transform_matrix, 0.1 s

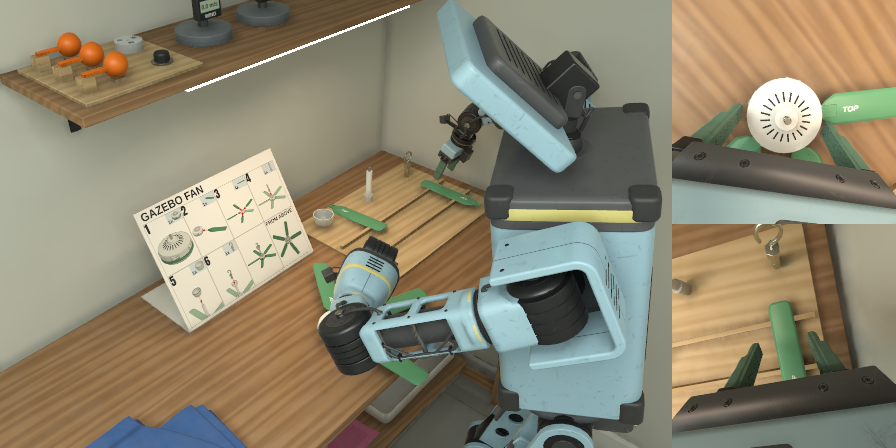R 305 -709 89, 32 -14 -94, -41 -91 0, 64. L 411 -38 36, 33 7 -94, 19 -98 -1, 110. Base. Camera 81 1058 1098, 25 -79 -57, -95 -31 0
right matrix: 0.857 -0.406 0.319 0.305 -0.381 -0.914 -0.140 -0.709 0.349 -0.001 -0.937 0.089; gripper: 0.064
left matrix: 0.924 0.195 0.329 0.411 0.182 -0.981 0.071 -0.038 0.337 -0.006 -0.942 0.036; gripper: 0.110
base: 0.000 0.000 0.000

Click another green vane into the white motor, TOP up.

right matrix: 0.856 -0.406 0.320 0.306 -0.379 -0.914 -0.144 -0.709 0.351 0.002 -0.936 0.076
left matrix: 0.923 0.199 0.330 0.411 0.187 -0.980 0.069 -0.038 0.337 -0.002 -0.942 0.036
